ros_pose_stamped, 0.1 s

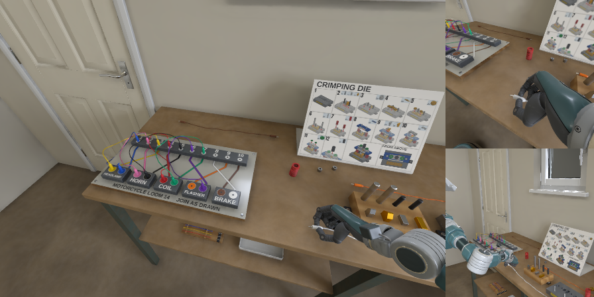R 433 -184 878, -8 53 -84, 99 16 1, 0, tips 18 36 106, 19 55 108, 7 45 63, -10 42 56, -22 42 51. Base. Camera 132 15 1430, 70 18 -69, 24 -97 0
pose: {position: {x: 0.4333, y: -0.1843, z: 0.8779}, orientation: {x: -0.619, y: -0.734, z: -0.186, w: 0.210}}
gripper: {position: 0.0000}
thumb: {thumb_x: 0.0178, thumb_y: 0.0356, thumb_z: 0.1061}
index: {index_x: 0.0187, index_y: 0.0549, index_z: 0.1080}
middle: {middle_x: 0.0067, middle_y: 0.0446, middle_z: 0.0628}
ring: {ring_x: -0.0097, ring_y: 0.0421, ring_z: 0.0561}
little: {little_x: -0.0218, little_y: 0.0415, little_z: 0.0507}
base: {forward: 0.0000, left: 0.0000, turn_left: 0.000}

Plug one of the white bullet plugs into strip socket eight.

pose: {position: {x: 0.4325, y: -0.1842, z: 0.8935}, orientation: {x: -0.607, y: -0.750, z: -0.171, w: 0.199}}
thumb: {thumb_x: 0.0188, thumb_y: 0.0406, thumb_z: 0.1041}
index: {index_x: 0.0199, index_y: 0.0500, index_z: 0.1057}
middle: {middle_x: 0.0067, middle_y: 0.0444, middle_z: 0.0634}
ring: {ring_x: -0.0097, ring_y: 0.0423, ring_z: 0.0560}
little: {little_x: -0.0212, little_y: 0.0408, little_z: 0.0512}
